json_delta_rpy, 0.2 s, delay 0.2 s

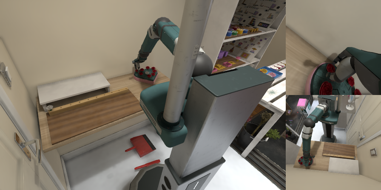R 767 -68 69, 1 -7 -100, 100 -2 1, 15, tips 14 26 124, 16 68 125, 6 43 69. Base. Camera -331 417 734, 70 -36 -61, -41 -91 6

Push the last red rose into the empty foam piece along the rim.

{"arm": {"grip": 0.13, "thumb": {"thumb_x": -0.4, "thumb_y": -1.1, "thumb_z": 0.5}, "index": {"index_x": -0.3, "index_y": 2.1, "index_z": 0.5}}}
